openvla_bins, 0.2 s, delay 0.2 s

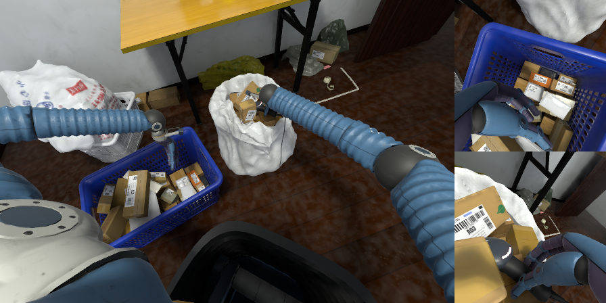R 208 -208 991, -4 45 89, 60 -70 38, 30, tips 14 22 145, 22 67 142, 6 67 143, -10 67 139. L -246 62 879, 12 96 23, 5 23 -97, 40, tips 14 -14 145, 23 -69 142, 6 -69 142, -10 -70 138. Camera 1161, -12 -54 -83

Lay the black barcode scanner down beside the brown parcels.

128 128 128 128 128 128 32 128 128 128 128 128 128 128 128 128 128 128 128 127 123 118 128 128 128 88 128 128 128 128 128 128 128 128 128 128 128 128
